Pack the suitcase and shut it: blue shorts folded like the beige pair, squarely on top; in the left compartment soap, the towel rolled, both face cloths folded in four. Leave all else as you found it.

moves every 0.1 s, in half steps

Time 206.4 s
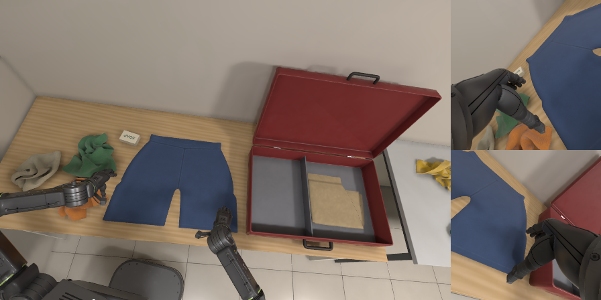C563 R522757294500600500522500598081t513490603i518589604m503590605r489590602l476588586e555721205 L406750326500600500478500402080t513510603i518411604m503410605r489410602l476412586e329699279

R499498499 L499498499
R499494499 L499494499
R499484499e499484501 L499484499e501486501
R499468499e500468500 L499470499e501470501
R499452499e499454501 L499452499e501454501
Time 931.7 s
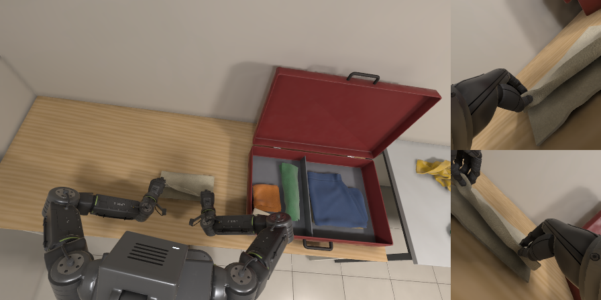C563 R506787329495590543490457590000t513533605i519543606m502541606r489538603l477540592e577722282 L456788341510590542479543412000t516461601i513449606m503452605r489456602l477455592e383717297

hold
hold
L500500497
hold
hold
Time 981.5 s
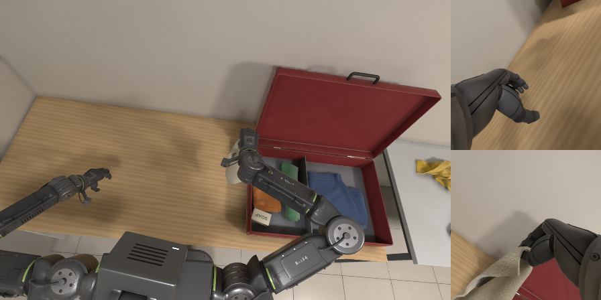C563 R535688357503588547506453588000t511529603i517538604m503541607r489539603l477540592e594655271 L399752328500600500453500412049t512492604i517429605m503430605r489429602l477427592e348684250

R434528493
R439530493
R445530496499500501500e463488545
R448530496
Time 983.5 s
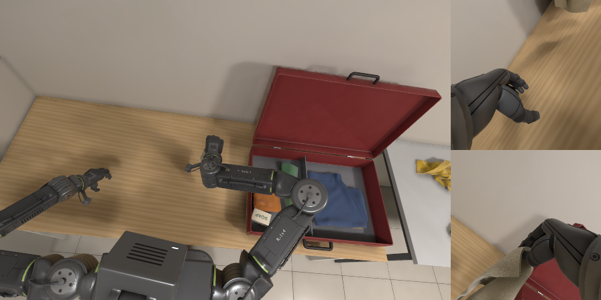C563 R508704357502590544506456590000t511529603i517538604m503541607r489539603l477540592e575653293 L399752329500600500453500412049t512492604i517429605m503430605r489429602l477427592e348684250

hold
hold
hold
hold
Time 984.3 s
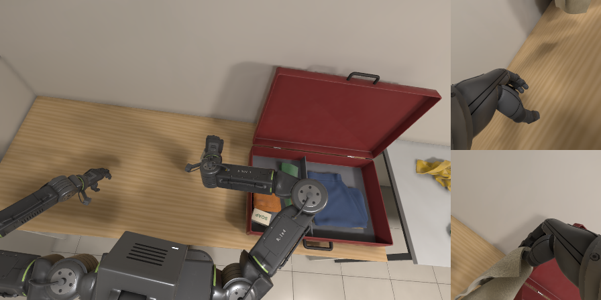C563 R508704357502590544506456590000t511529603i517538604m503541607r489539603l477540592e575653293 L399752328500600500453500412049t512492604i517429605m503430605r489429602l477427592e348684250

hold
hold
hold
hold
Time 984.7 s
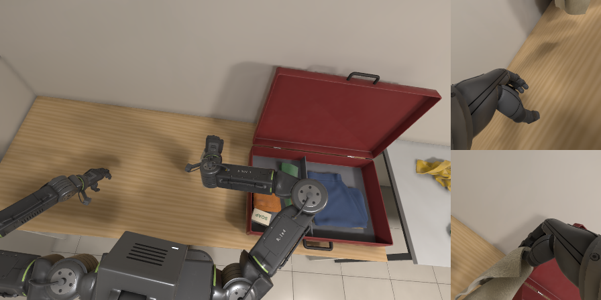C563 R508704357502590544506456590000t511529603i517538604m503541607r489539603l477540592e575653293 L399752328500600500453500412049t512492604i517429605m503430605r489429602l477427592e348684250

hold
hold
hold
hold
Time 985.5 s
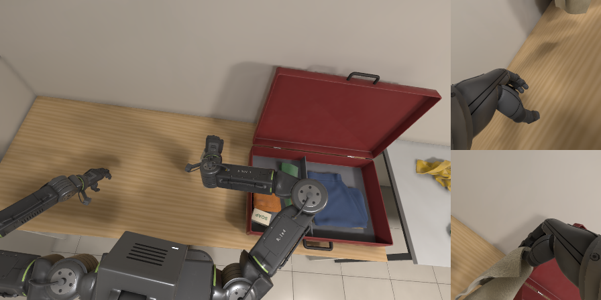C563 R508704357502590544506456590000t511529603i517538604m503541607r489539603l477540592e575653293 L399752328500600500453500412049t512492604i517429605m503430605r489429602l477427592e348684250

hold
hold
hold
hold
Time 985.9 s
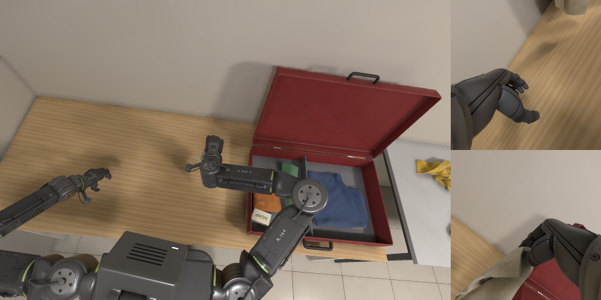C563 R508704357502590544506456590000t511529603i517538604m503541607r489539603l477540592e575653293 L399752328500600500453500412049t512492604i517429605m503430605r489429602l477427592e348684250

hold
hold
hold
hold
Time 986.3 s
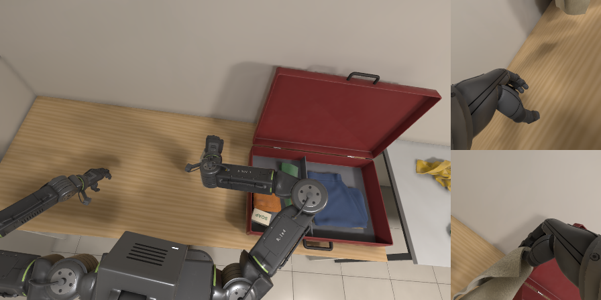C563 R508704357502590544506456590000t511529603i517538604m503541607r489539603l477540592e575653293 L399752328500600500453500412049t512492604i517429605m503430605r489429602l477427592e348684250

hold
hold
hold
hold
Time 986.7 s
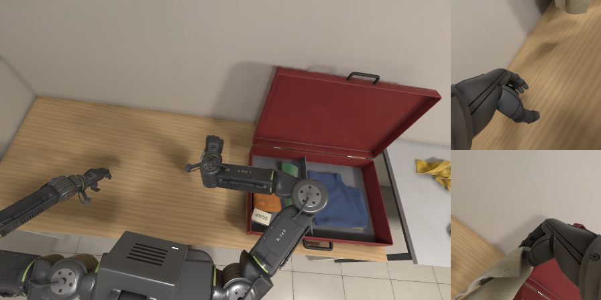C563 R508704357502590544506456590000t511529603i517538604m503541607r489539603l477540592e575653293 L399752328500600500453500412049t512492604i517429605m503430605r489429602l477427592e348684250

hold
hold
hold
hold
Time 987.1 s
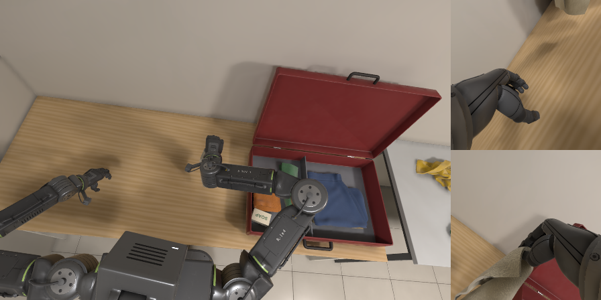C563 R508704357502590544506456590000t511529603i517538604m503541607r489539603l477540592e575653293 L399752328500600500453500412049t512492604i517429605m503430605r489429602l477427592e348684250

hold
hold
hold
R502498496 L501498499499500499500
R498500491500488500500 L508498503496498490500t500503500i500497500m500497500r500497500l500497500
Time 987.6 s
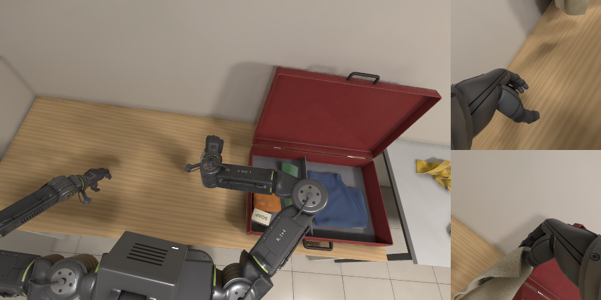C563 R508704357502590544505456590000t511529603i517538604m503541607r489539603l477540592e575653293 L399752329500600500452500412050t512492604i517429605m503429605r489429602l477427592e348684250

R493500487501476499500 L515496508492494480500
R492502483503466500500 L521496511490490471500t500503500r500497500
R492502480501462501500 L524494511487488468500
R492502480501460501500 L524496511487488468500
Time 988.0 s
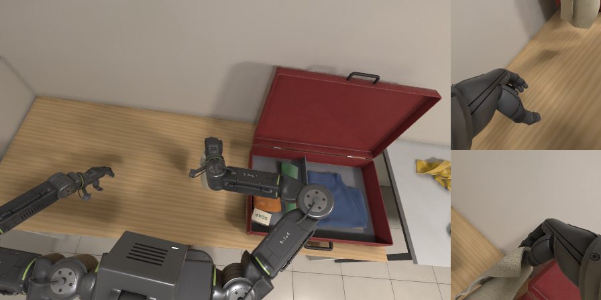C563 R506704354495590544489455589000t511529603i517537604m503541607r489539603l477540592e580655290 L403752330515599494457501410055t512495604i517427605m503427605r489426602l477424592e348683252

R491502481501460501500 L524496511489490467500
R491502481501460501500e531512472 L524498511489490467500
R491502481501460501500e528508471 L524496511489488467500
R491502481501460501500e527508473 L524496511487488466500
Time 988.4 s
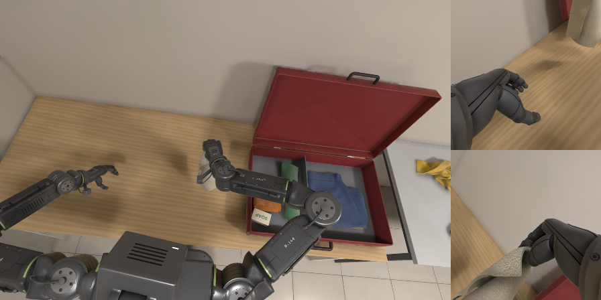C563 R504705352485589543470455584000t511529603i517537604m503540607r489539603l477540592e585657285 L407751332534593489463502407055t512495604i517427605m503427605r489426602l477424592e349683255

R491502481501460501500e524508475 L524496511486488467500
R491502481501460501500e521506478 L524498511486490467500
R491502481501460501500e515504481 L524498511487490468500
R488502481501460501500e511498485 L525500512489488467500
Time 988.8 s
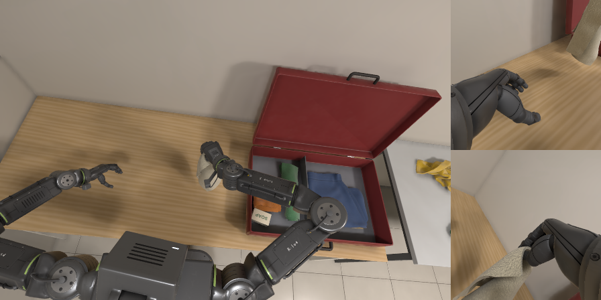C563 R502705349475589539452454575000t511529603i517537604m503540607r489539603l477540592e589658281 L411751334551584484468501405055t512495604i517427605m503427605r489426602l477424592e349683259

R487502480501460501500e506494489 L529498511489488467500t500502500i500498500m500498500r500498500l500498499
R484504477501458499500e496476493 L532500511489488464500
R481504474499456496500e485460498 L538502511492488461500
R477504472497456494500e473446503 L541506512493488460500l500499500
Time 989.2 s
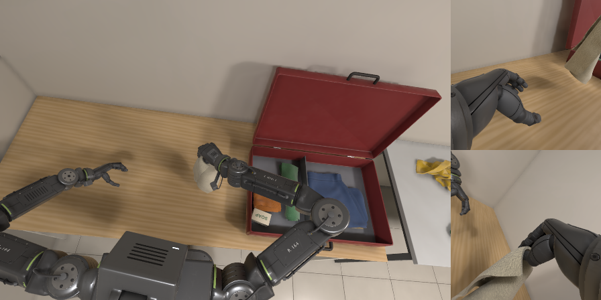C563 R499706345468589532435455561000t511530603i517537604m503540607r489539603l477540592e589655280 L417751336568571483475501403059t512496604i518425605m503425605r489424602l477423591e350684263

R477504472495458494500 L543506512494488462500
R477504472497460494500 L545506510494488464500
R480504472497462494500 L544506509496488466500
R480504472497464494500 L541506509496488466500
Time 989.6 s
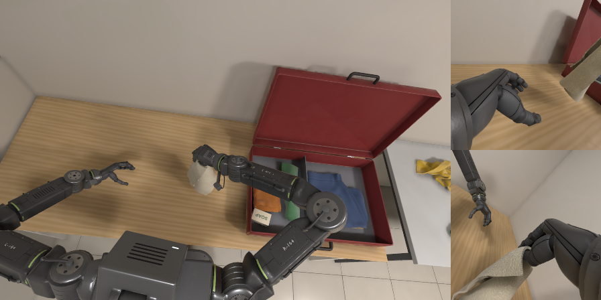C563 R495707341464591523422458546000t511530603i517537604m503540607r489539603l477540592e583646281 L425751338581556485481502402059t512497604i518425605m503425605r489424602l477422591e352691266

R479504471496462493500 L544506509494488462500
R476504471496458493500 L545506510493488460500
R474504469495456491500 L546508512493486460500
R474506469495456491500e447472525 L548508513493486460500
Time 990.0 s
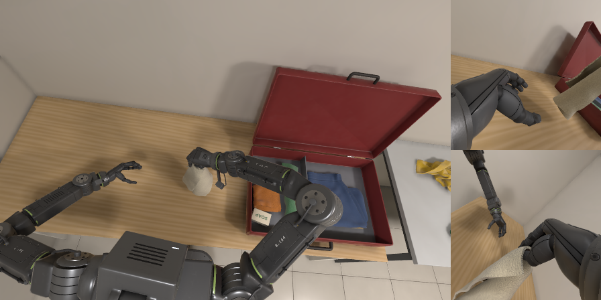C563 R490708336464592513412462528000t511530603i517537604m503540606r489539603l477540592e574637283 L433752340592537488487501401059t512497604i518425605m503425605r489424602l477422591e355706264

R474506469495456491500e452484525 L549508512495486459500
R479506471496460493500e465494524 L545506510496488463500
R487504480 L531504504495492474500
hold
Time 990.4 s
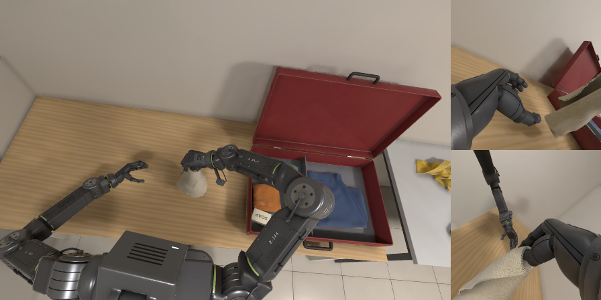C563 R487709332466594504407466510000t511530603i517537604m503540606r489539603l477540592e568635287 L439753342598518493493500400059t512497604i518425605m503425605r489424602l477422591e361720261

L507500499499498496500
R502498496500498500500
hold
hold
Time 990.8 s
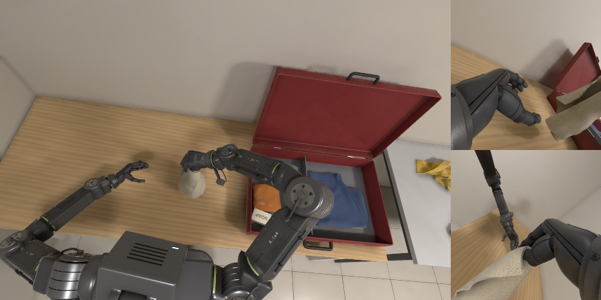C563 R487709332466594503406466509000t511530603i517537604m503540606r489539603l477540592e567635287 L439753342598517494494500400059t512497604i518425605m503425605r489424602l477422591e362721261

hold
hold
hold
hold
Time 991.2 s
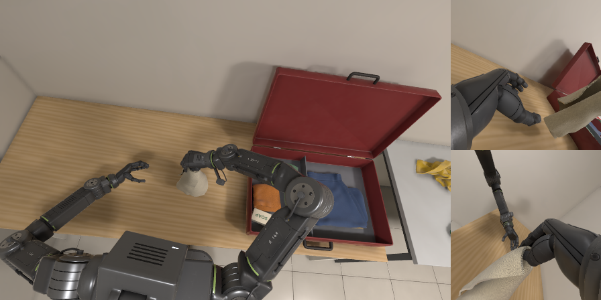C563 R487709332466594503406466509000t511530603i517537604m503540606r489539603l477540592e567635287 L439753342598517494494500400059t512497604i518425605m503425605r489424602l477422591e362721261

hold
hold
hold
hold
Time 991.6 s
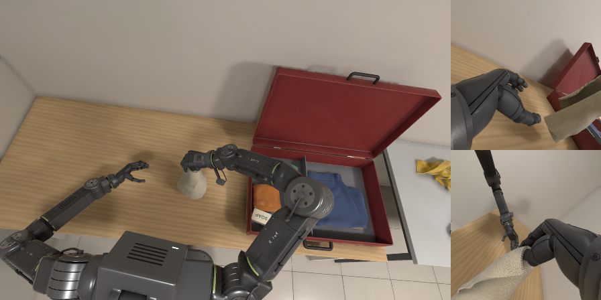C563 R487709332466594503406466509000t511530603i517537604m503540606r489539603l477540592e567635287 L439753342598517494494500400059t512497604i518425605m503425605r489424602l477422591e362721261

hold
hold
hold
hold
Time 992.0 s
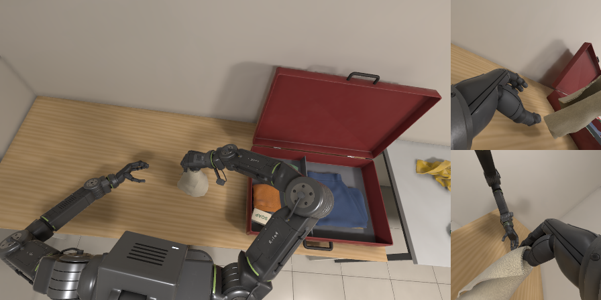C563 R487709332466594503406466509000t511530603i517537604m503540606r489539603l477540592e567635287 L439753342598517494494500400059t512497604i518425605m503425605r489424602l477422591e362721261

hold
hold
hold
hold
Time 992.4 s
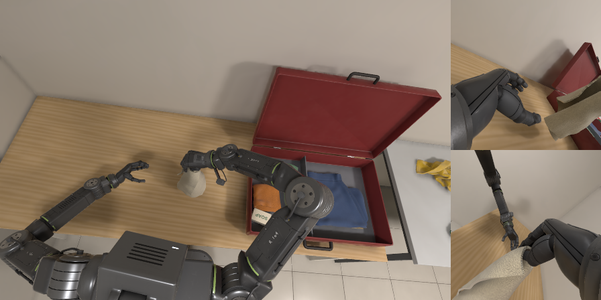C563 R487709332466594503406466509000t511530603i517537604m503540606r489539603l477540592e567635287 L439753342598517494494500400059t512497604i518425605m503425605r489424602l477422591e362721261

hold
hold
hold
hold
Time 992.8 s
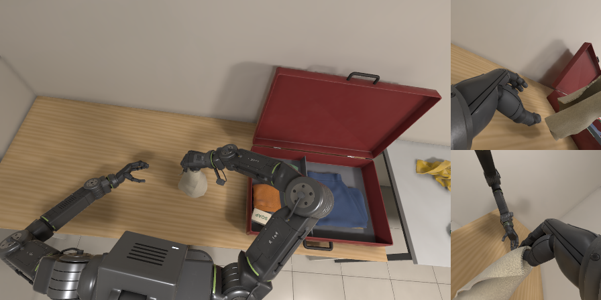C563 R487709332466594503406466509000t511530603i517537604m503540606r489539603l477540592e567635287 L439753342598517494494500400059t512497604i518425605m503425605r489424602l477422591e362721261

hold
hold
hold
hold
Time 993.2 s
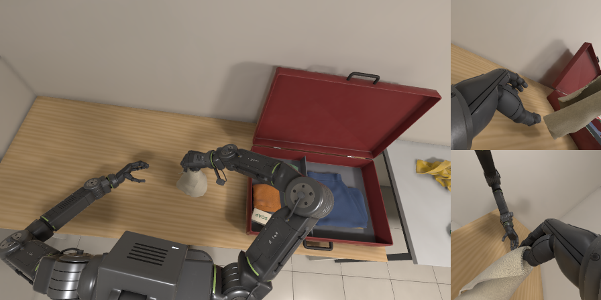C563 R487709332466594503406466509000t511530603i517537604m503540606r489539603l477540592e567635287 L439753342598517494494500400059t512497604i518425605m503425605r489424602l477422591e362721261

hold
hold
hold
hold
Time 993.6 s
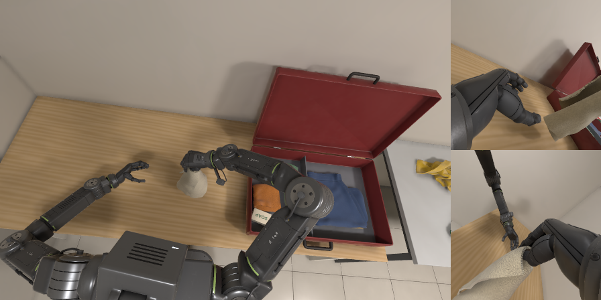C563 R487709332466594503406466509000t511530603i517537604m503540606r489539603l477540592e567635287 L439753342598517494494500400059t512497604i518425605m503425605r489424602l477422591e362721261

hold
hold
hold
hold
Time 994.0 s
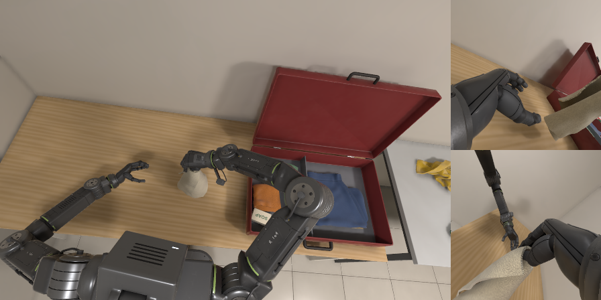C563 R487709332466594503406466509000t511530603i517537604m503540606r489539603l477540592e567635287 L439753342598517494494500400059t512497604i518425605m503425605r489424602l477422591e362721261

hold
hold
hold
hold
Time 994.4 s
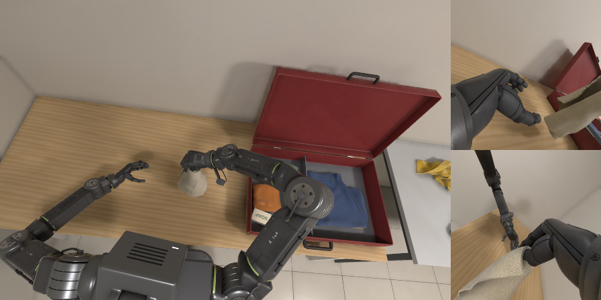C563 R487709332466594503406466509000t511530603i517537604m503540606r489539603l477540592e567635287 L439753342598517494494500400059t512497604i518425605m503425605r489424602l477422591e362721261

hold
hold
hold
hold
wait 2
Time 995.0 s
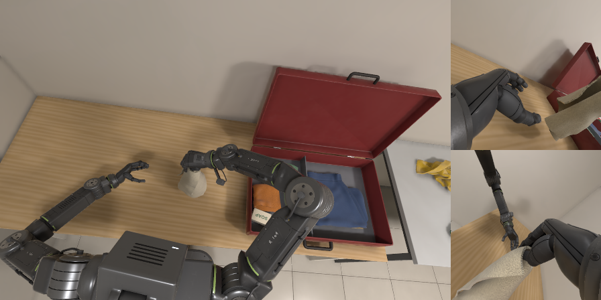C563 R487709332466594503406466509000t511530603i517537604m503540606r489539603l477540592e567635287 L439753342598517494494500400059t512497604i518425605m503425605r489424602l477422591e362721261

hold
hold
hold
hold
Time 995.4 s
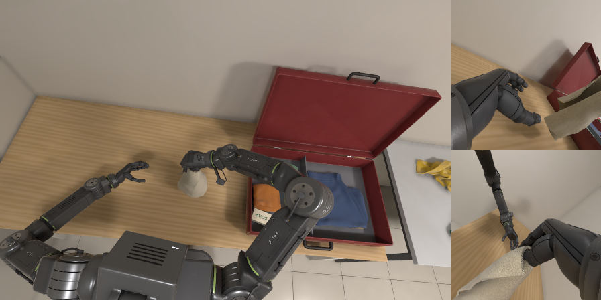C563 R487709332466594503406466509000t511530603i517537604m503540606r489539603l477540592e567635287 L439753342598517494494500400059t512497604i518425605m503425605r489424602l477422591e362721261

hold
hold
hold
hold
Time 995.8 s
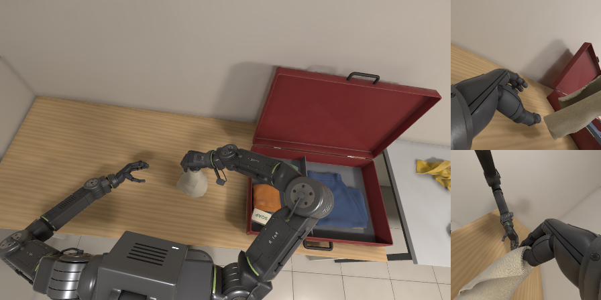C563 R487709332466594503406466509000t511530603i517537604m503540606r489539603l477540592e567635287 L439753342598517494494500400059t512497604i518425605m503425605r489424602l477422591e362721261

hold
hold
hold
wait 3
L519490494500492503500t500494500i500506500m500505500r500505500l500505501e503508492
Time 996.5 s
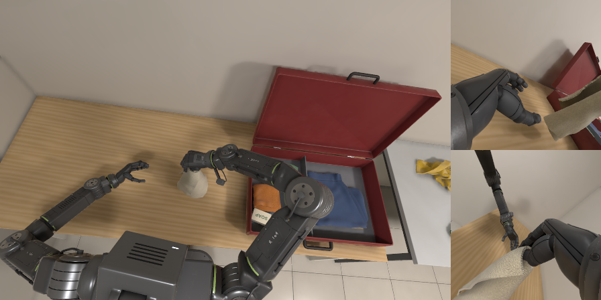C563 R487709332466594503406466509000t511530603i517537604m503540606r489539603l477540592e567635287 L439753342598517494494500400059t512497604i518425605m503425605r489424602l477422591e362721261

L539482492500486506500l500510501e503510489
L553474489500480506500i500506500m500505500r500505500l500506501e505510490
L558470490500480506500t500495500i500505500m500505500r500505500l500504500e503504500
L558468490500478506500t500496500i500504500m500505500r500505500
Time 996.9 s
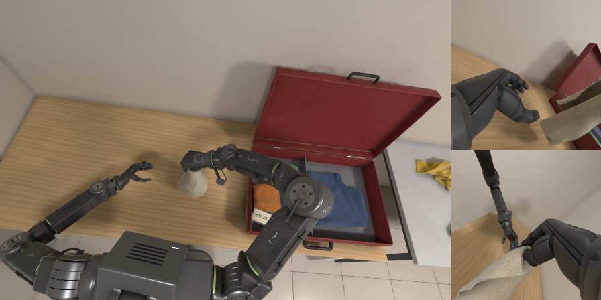C563 R487709332466594503406466509000t511530603i517537604m503540606r489539603l477540592e567635287 L446750342598520502502499400047t513491604i517431605m503430605r489430602l477430592e362722259

L558468490498478507500t500492500i500504500m500502500l500502500
L558468490500478508500t500499500i500501500m500501500e498482537
L560468488500478508500t500493499i500504500m500502500e499478550
L558468490501478507500t500502500i500500501m500501500e506482554
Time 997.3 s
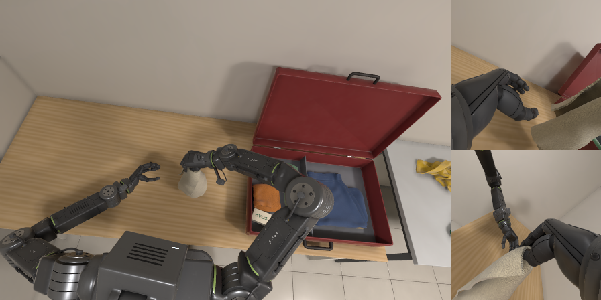C563 R487709332466594503406466509000t511530603i517537604m503540606r489539603l477540592e567635287 L456745341596525514515499401039t513486604i517435605m503433605r489434602l477432592e362720264

L557470488500478506500i500499500
L557470488500480506500i500498500
L558474490498480507500t500501500i500500499m500501500r500501500l500501500
L555484495t500499500i500501500
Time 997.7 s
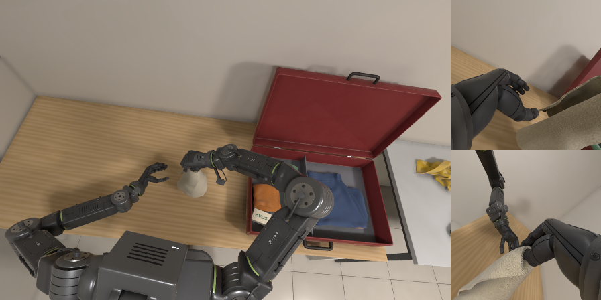C563 R487709332466594503406466509000t511530603i517537604m503540606r489539603l477540592e567635287 L465740340593528526527500404040t512487604i517434605m503434605r489434602l477432592e365721271

L551496502t500499500
L545506508
L542510510
L542512510
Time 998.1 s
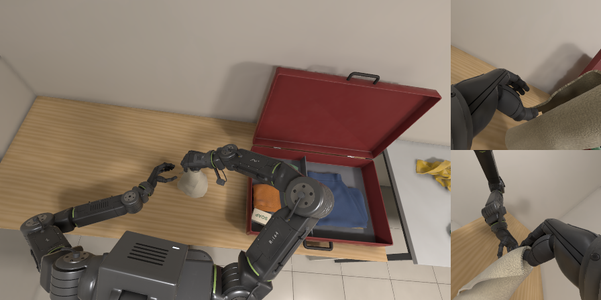C563 R487709332466594503406466509000t511530603i517537604m503540606r489539603l477540592e567635287 L473741341591529528530500405038t513486604i517435605m503435605r489435602l477433592e371725276

L542512510
L538512509
L534510510
L529508508
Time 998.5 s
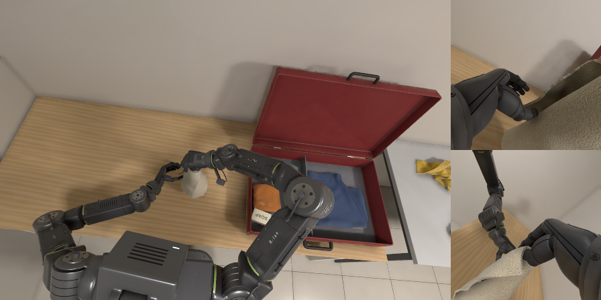C563 R487709332466594503406466509000t511530603i517537604m503540606r489539603l477540592e567635287 L479743343591529528530500404038t513486604i517435605m503435605r489435602l477433592e377729279

L528506507
L528508507
L527506505
L520506504
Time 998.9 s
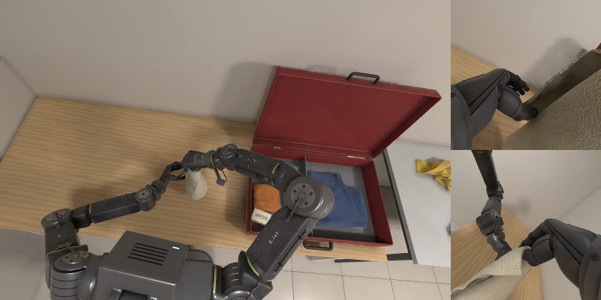C563 R487709332466594503406466509000t511530603i517537604m503540606r489539603l477540592e567635287 L484744344591529528530500404038t513486604i517435605m503435605r489435602l477433592e381731281

hold
hold
hold
hold
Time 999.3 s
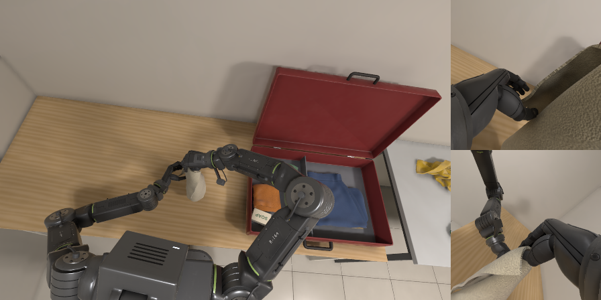C563 R487709332466594503406466509000t511530603i517537604m503540606r489539603l477540592e567635287 L485745345591529528530500404038t513486604i517435605m503435605r489435602l477433592e383732282

hold
hold
L499498499
hold
